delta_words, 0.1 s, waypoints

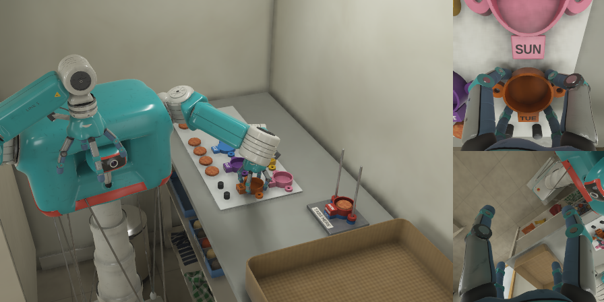R -306 612 917, 0 100 0, 88 0 47, 126, tips 0 -73 123, 72 0 123, 0 72 123, -72 0 123. L 104 1038 1406, 0 100 0, 91 0 -42, 73, tips 0 42 124, 43 0 124, 0 -44 124, -43 0 124. Base. Camera 1925, 0 54 84, 100 0 0

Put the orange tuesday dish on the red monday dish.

R away 1 tipaway 0 L up 1 close 18t500479494i469500491m500532491r530500491 B500500500
